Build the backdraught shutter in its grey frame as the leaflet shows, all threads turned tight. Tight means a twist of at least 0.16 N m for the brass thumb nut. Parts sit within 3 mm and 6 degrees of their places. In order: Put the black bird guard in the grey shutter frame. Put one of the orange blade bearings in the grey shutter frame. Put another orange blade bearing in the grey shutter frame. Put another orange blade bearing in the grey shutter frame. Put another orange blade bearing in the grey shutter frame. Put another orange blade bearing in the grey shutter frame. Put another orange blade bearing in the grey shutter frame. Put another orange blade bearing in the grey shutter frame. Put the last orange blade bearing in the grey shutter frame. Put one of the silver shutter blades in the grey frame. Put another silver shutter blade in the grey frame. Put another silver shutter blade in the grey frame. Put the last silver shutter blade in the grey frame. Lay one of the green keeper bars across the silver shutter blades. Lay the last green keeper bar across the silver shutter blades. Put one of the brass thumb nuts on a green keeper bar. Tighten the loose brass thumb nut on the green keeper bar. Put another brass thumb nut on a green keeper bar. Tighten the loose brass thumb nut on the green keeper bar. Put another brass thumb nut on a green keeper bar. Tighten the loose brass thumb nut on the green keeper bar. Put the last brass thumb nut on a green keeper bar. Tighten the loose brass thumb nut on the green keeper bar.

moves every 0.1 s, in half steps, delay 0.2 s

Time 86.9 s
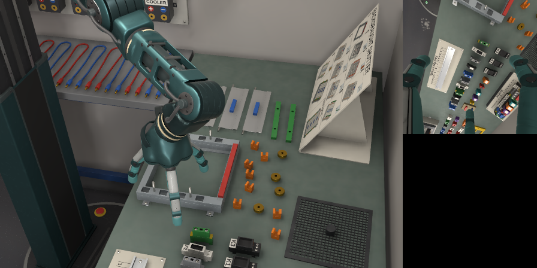C541 R476688425500600500594500466148t500416653i573542653m427542653e454611468

hold
R504500498500496498500t500506500i495497500m505497500
R512500494500490492500t500512500i490494500m510494500
R520500493500482488500i490494500m510494500
R526500491503476484500t500509500i491495500m509495500
R522500493502480488500t500506500i491495500m509495500
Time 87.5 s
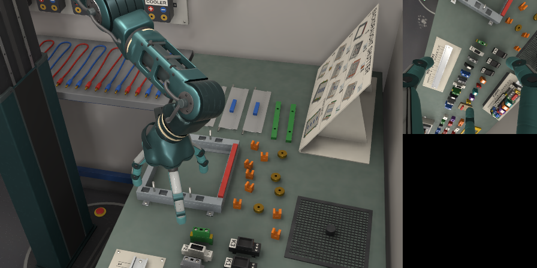C541 R478688424504600500595497470135t500424653i566538653m434538653e454610468

R510502496500490494500t500505500i491495500m509495500
Rt500505500i491495500m509495500
Rt500507500i491495500m509495500
Rt500508500i490495500m510495500
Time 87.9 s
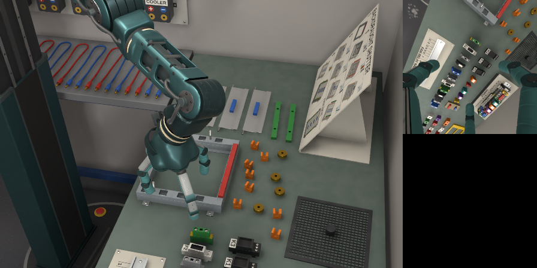C541 R482689423511599502598490482113t500433653i555532653m445532653e454611468

Rt500508500i490494500m510494500
Rt500508500i490494500m510494500
Rt500508500i490494500m510494500
Rt500508500i490494500m510494500
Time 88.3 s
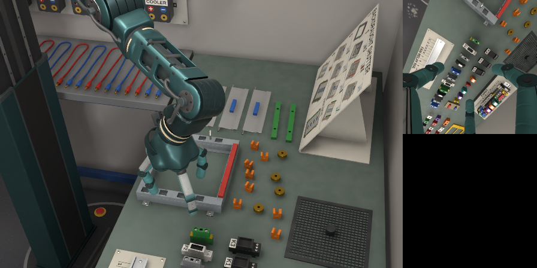C541 R482689423511599502598490482091t500441653i544526653m456526653e454610468

Rt500508500i489494500m511494500
Rt500511500i489494500m511494500
Rt500512500i489494500m511494500
Rt500512500i495497500m505497500
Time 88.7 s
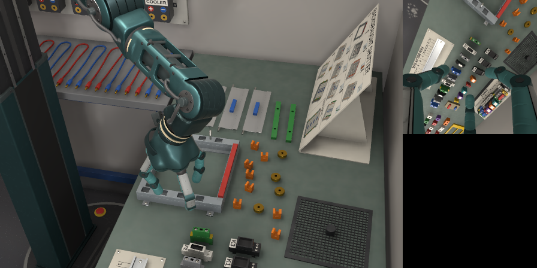C541 R482689423511599502598490482066t500451653i533519653m467519653e454610468

Rt500513500i496498500m504498500
Rt500504499i497498499m503498499
Rt500504498i493496497m507496497
Rt500503500i499499500m501499500
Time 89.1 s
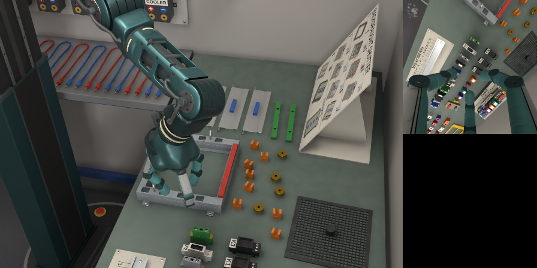C541 R482689423511599502598490482044t500467653i525515653m475515653e454610468

R502500500500498500500t500503500i498499500m502499500
R506504498500492496500t500505500i496498499m504498499
R514510498502484492500t500501500i502501500m498501500
R522516497502476488500t500503500
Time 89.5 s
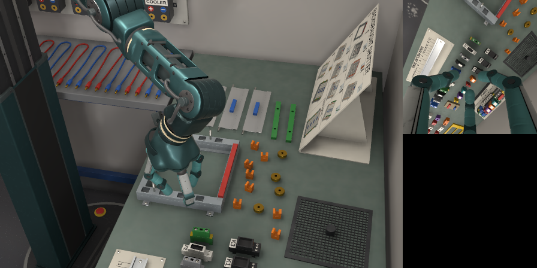C541 R482689423511599502598490483037t500470652i522513652m478513652e454610468

R528522497503466484500e498544504
R532522497503458482500i502501501m498501501e494550510
R532524499501450482500e494556512
R528524501499444482500
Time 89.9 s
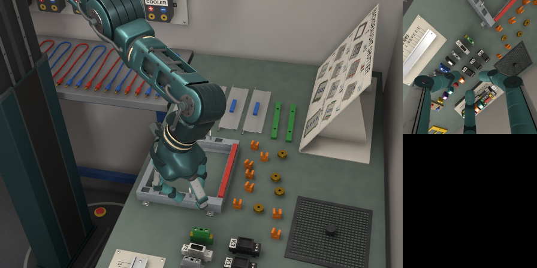C541 R487692423520598508598480504037t500473652i523513652m477513652e454616469

R522524503497438484500
R514524504494432486500
R508522506490430490500
R498522506488430494500
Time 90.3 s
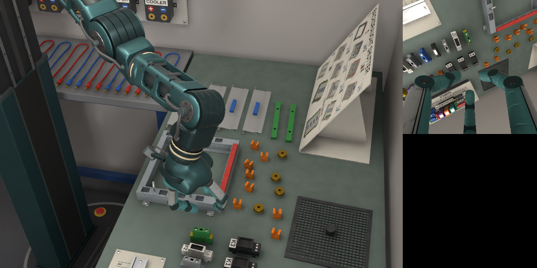C541 R493698423526595517584469545038t500473652i524514653m476514653e452629472

R490520506484430497500
R482516503482432499500
R478512503480436503500
R474506501478440507500
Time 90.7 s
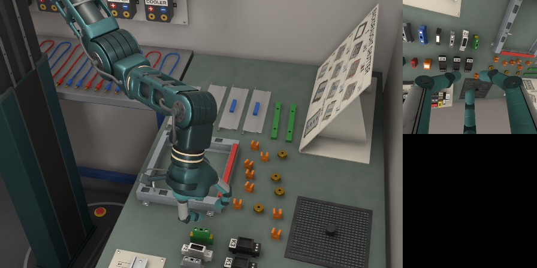C541 R492702424519596520547473584038t500473652i524514653m476514653e448644478

R474504499478448509500
R474500497480456509500
R476498497482462509500
R480498495486470510500
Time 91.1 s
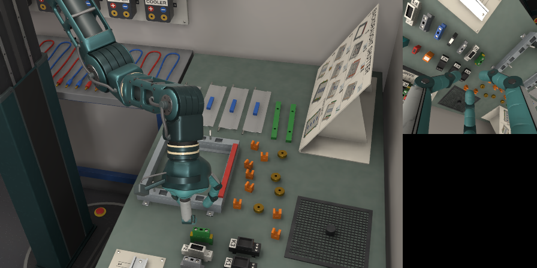C541 R486704424507599510509489599038t500473652i524514653m476514653e443657485

R486498498488480506500
R492498498492488504500
hold
hold
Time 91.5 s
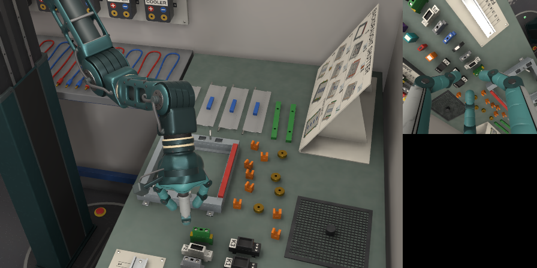C541 R482703423501600500489500599038t500473652i524514653m476514653e440663489

hold
B496500502
B487500505
B476500509
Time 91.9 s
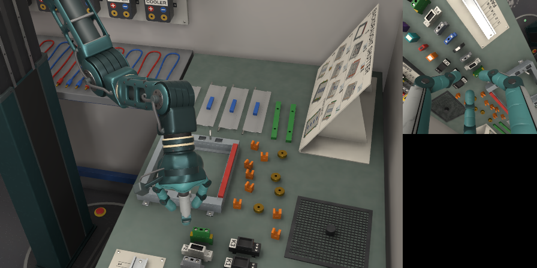C541 R482703423500600500488500599038t500473652i524514653m476514653e440663490

B466500513
B456499516
B448499519
B442499521
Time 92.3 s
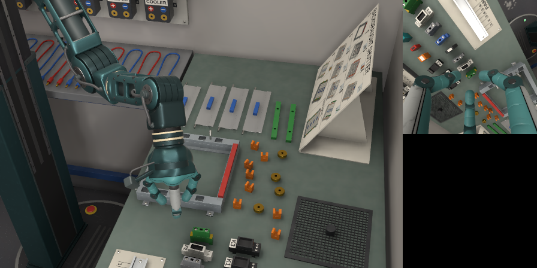C541 R475703429500600500485500599038t500473652i524514653m476514653e432663494

R498498502 B438499522
B435499524
R500500500 B433498524
B434498524
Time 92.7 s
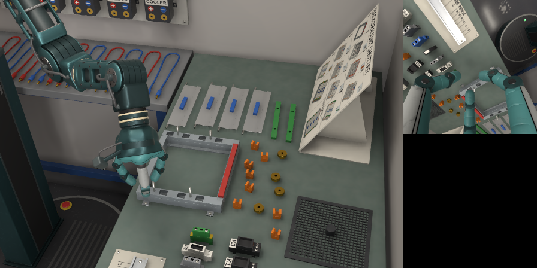C541 R457703444500600500479500598038t500473652i524514653m476514653e411663505

B437499522
B442499520
R502502498 B448499520
B455499517
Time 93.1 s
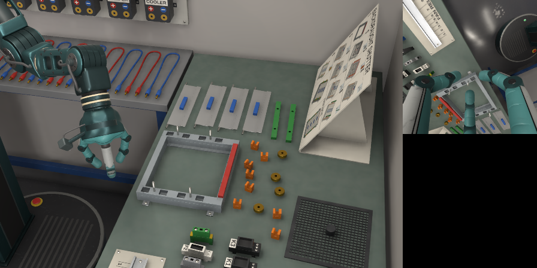C541 R436703459500600500472500596038t500473652i524514653m476514653e387663516

B464499512
B474500508
B485500504
R505504497
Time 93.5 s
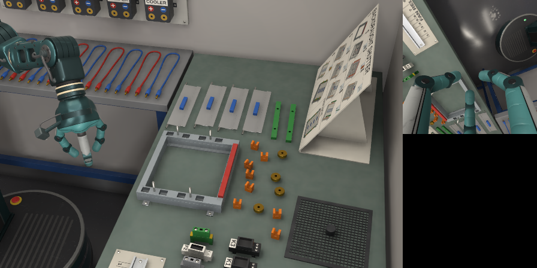C541 R423703468500600500467500594038t500473652i524514653m476514653e369663523

B505500498
B513500492
B521499486
B528499480
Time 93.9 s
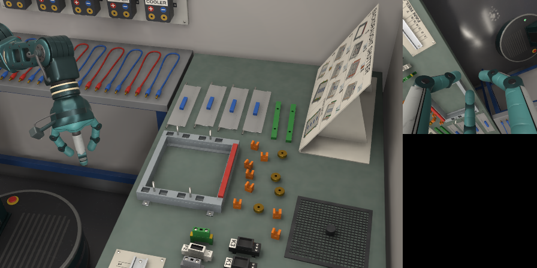C541 R422703467500600500467500594038t500473652i524514653m476514653e366663524

B536499477
B542499473
R503502496 B548498467
B554498463
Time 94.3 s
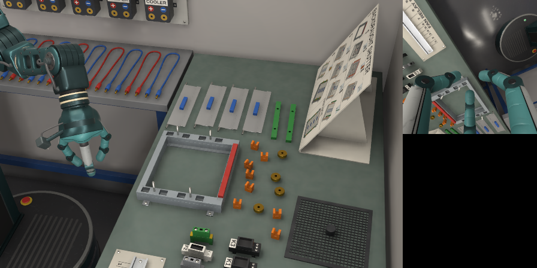C541 R428703457500600500473500596038t500473652i524514653m476514653e375663518

B559498461
B563497458
B566497454
B568497454
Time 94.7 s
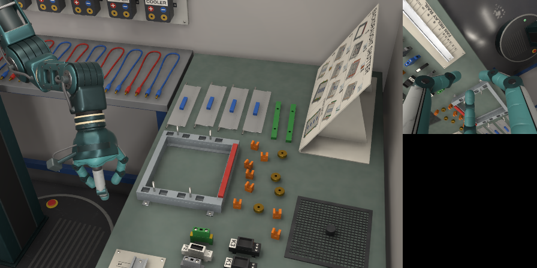C541 R439703438500600500485500599038t500473652i524514653m476514653e393663506

B570497453
B571497452
B571497452
B570497452
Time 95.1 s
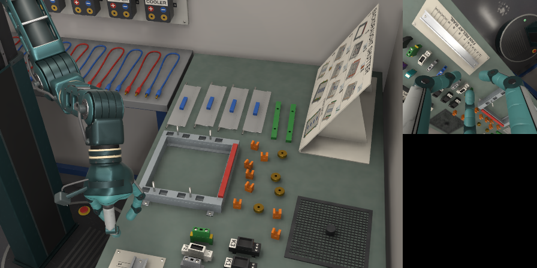C541 R449703413500600500499500600038t500473652i524514653m476514653e412663487

B568497453
B565497456
B561497459
B557497462
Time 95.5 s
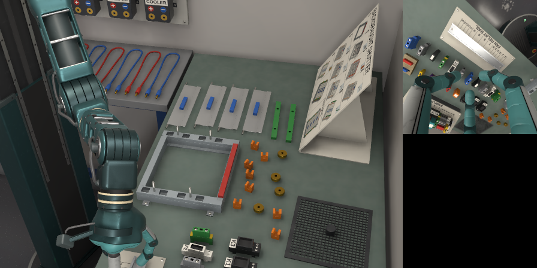C541 R456703386500600500514500599038t500473652i524514653m476514653e430663465

B551498466
B546498470
B540498474
B533498478
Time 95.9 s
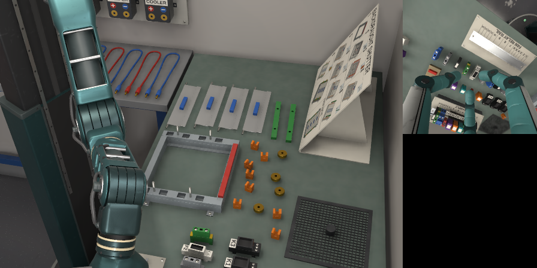C541 R458703365500600500525500597038t500473652i524514653m476514653e442663445

R499498503 B525499485
R500498504 B518499491
B510499495
hold
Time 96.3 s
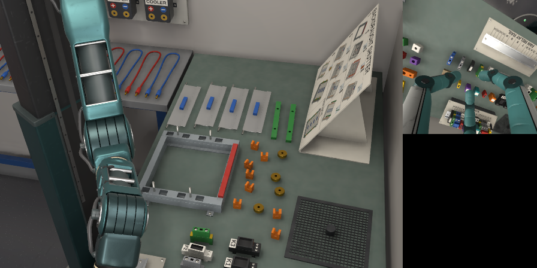C541 R459703353500600500531500595038t500473652i524514653m476514653e448663432

hold
hold
hold
hold
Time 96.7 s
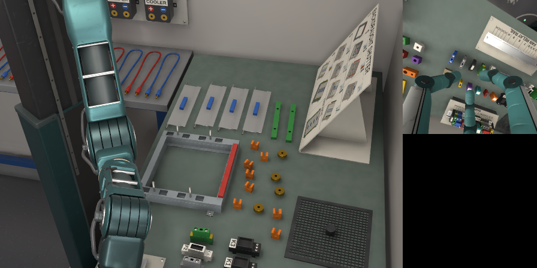C541 R459703352500600500532500595038t500473652i524514653m476514653e450663430

hold
hold
hold
B500500500
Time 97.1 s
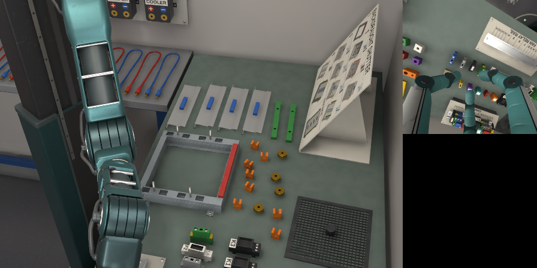C541 R459703352500600500532500595038t500473652i524514653m476514653e449663430

R500506500e500506500
R500518500e500518500
R500534500e500532500
R500546500e501540502
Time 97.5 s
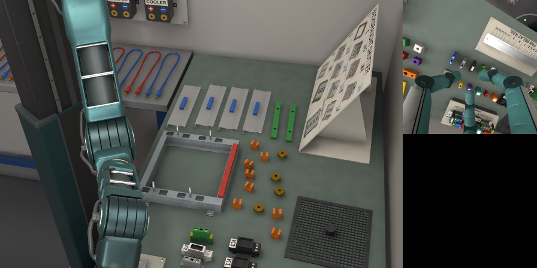C541 R458704352500600500532500595038t500473652i524514653m476514653e449663430

R500550500e499542503
R500542500e500540500
R500540500e500540500
R500538500e500540500
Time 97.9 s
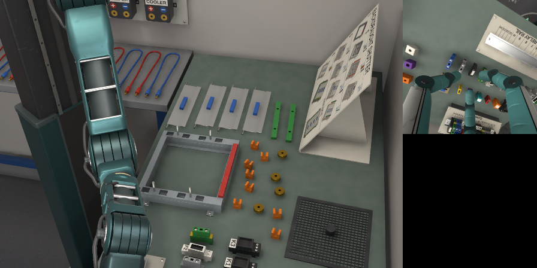C541 R459714352500600500532500595038t500473652i524514653m476514653e449671431

R500538500e500540500
R500538500e500540500
R500538500e500540500
R500538500e500540500
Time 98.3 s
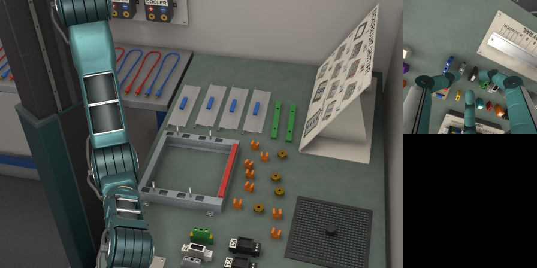C541 R459723352500600500532500595038t500473652i524514653m476514653e449680431

R500532500e501538497
R500520500e501530497
hold
hold
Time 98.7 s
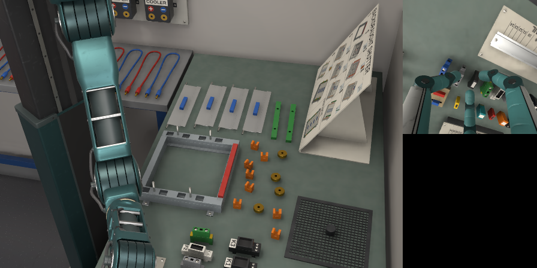C541 R458730352500600500532500595038t500473652i524514653m476514653e449689431

hold
hold
hold
R518500516500496500500
R539498533500490500500
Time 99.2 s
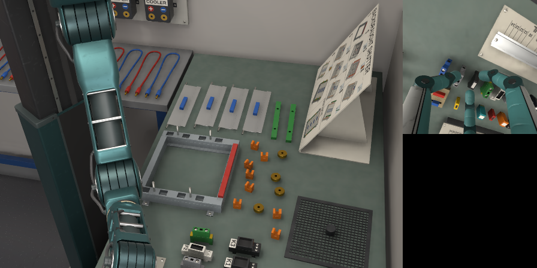C541 R458730352500600500532500595038t500473652i524514653m476514653e449690430

R559494550500486500500
R574492564500482500500
R583492570500478500500
R583494570502478499500
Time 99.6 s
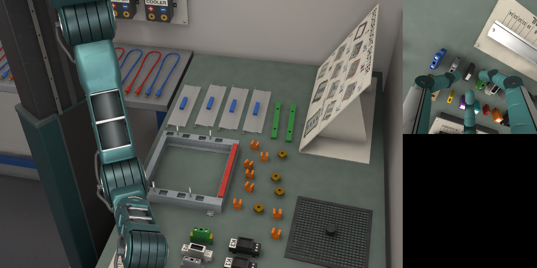C541 R466730358500600500526500597038t500473652i524514653m476514653e452694435

R582494571502478499500
R582494571502476499500
R583492570500474500500
R583492570500474500500
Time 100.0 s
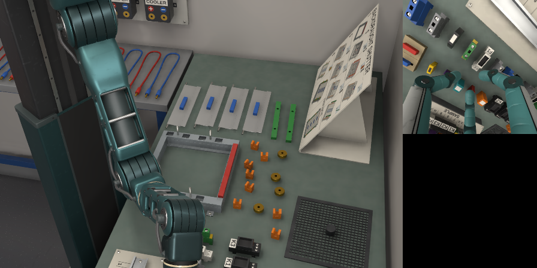C541 R484728374500600500510500600038t500473652i524514653m476514653e458699445

R583492570502476499500
R583494570502474499500
R583494570502474499500
R583494570502474499500
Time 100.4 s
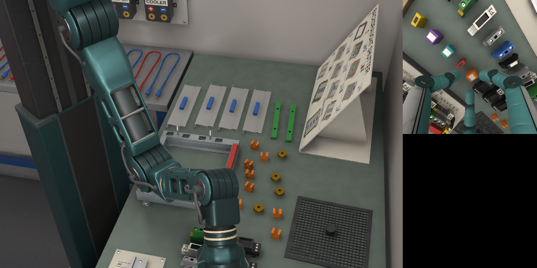C541 R502726389500600499491501600038t500473652i524514653m476514653e464701452

R583492570500474500500
R582492571500474500500
R582492571502474499500
R583492570502474499500
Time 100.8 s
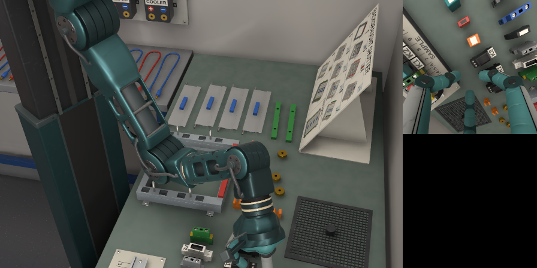C541 R520725405500600499471500596038t500473652i524514653m476514653e471700458

R583492569502476499500
R581494569502476499500
R583492570499476498500
R583492570499478498500
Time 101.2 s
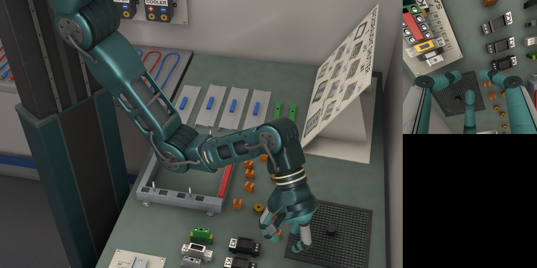C541 R538723421499600500453500588038t500473652i524514653m476514653e480698464

R581492569502480499500
R575492565502482499500
R559494550499486498500
R539496535499490498500
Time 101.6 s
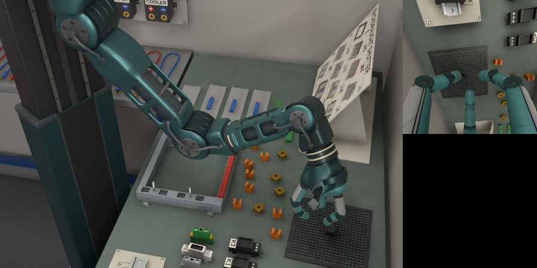C541 R556722436499600500439499579038t500473652i524514653m476514653e489692469

R520498515
R504500505502498499500
hold
hold
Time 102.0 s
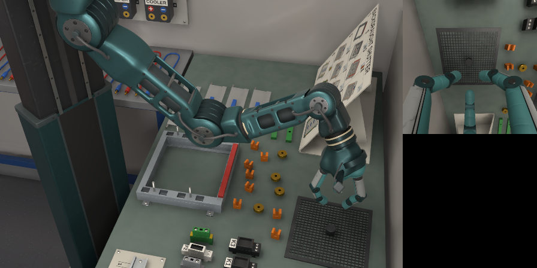C541 R566721445500600500433500574038t500473652i524514653m476514653e495688473

hold
hold
R501520497
R500544496
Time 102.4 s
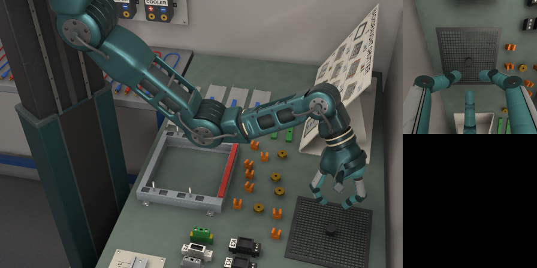C541 R566721445500600500432500574038t500473652i524514653m476514653e495688473

R500570496
R502586495
R500586496
R499574498
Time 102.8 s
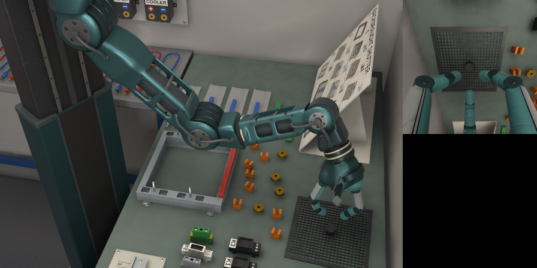C541 R566732444500600501432499574038t500473652i524514653m476514653e493690473

R500554500
R500536500
R500518500
R500506500
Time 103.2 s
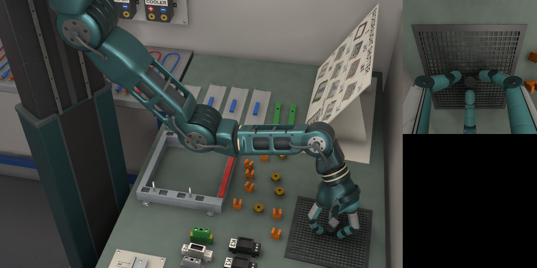C541 R566747443500600500432499574038t500473652i524514653m476514653e491692473

hold
hold
R499500503
R500500504
R500500504
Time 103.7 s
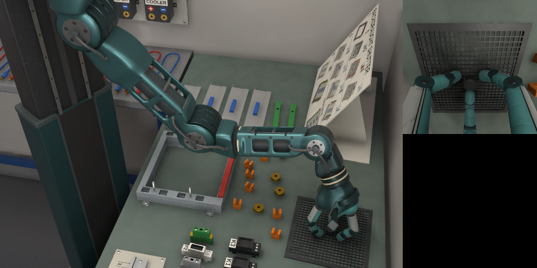C541 R566748443500600500432500574038t500473652i524514653m476514653e490692473

R501500502
hold
hold
Rt500502500i497498500m503498500
Rt500508500i492496500m508496500
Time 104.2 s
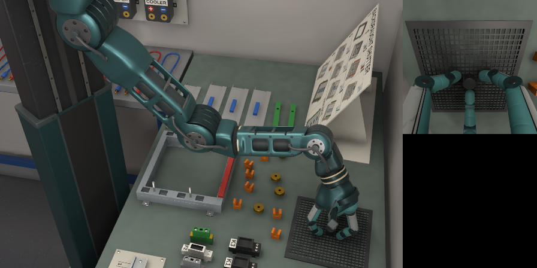C541 R566748444500600500432500574038t500473652i524514653m476514653e490692474

Rt500511500i489494500m511494500
Rt500511501i490494500m510494500
Rt500503498i494497497m506497497
Rt500506496i489494493m510494493
Rt500512492i483490488m516491488
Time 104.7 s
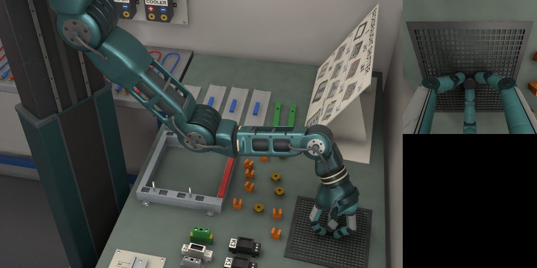C541 R566748444500600500432500574021t500482653i516509654m484509653e490692473

Rm516491490
R500496500
R500480500t500512494
R500458500i483490490m516491491
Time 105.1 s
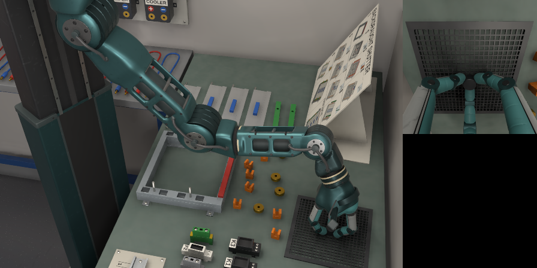C541 R566748444500600500432500574018t500482651i515509652m485508651e490692474

R500434500t500513494
R496418502i482489489m517490490
R475420509498502501500i482489489
R452434519498504501500i483489489
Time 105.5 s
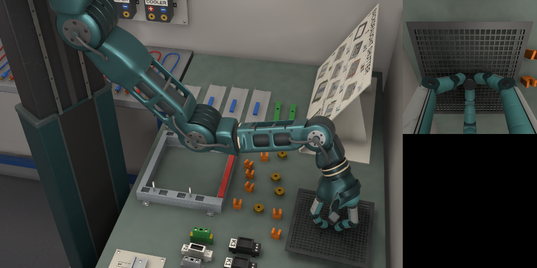C541 R566740444500600500432500574018t500482651i515509652m485508651e491692473

R427462528500506500500
R412488532500508500500
R406500535501508502500
R409502536501508502500
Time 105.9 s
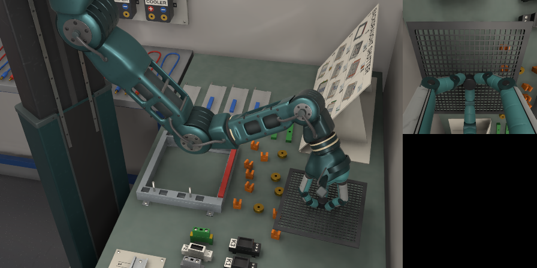C541 R557726447501600499435501576018t500482651i515509651m485508651e486696475

R412502534501506502500
R417502530501506502500
R436502524501506502500
R457502517
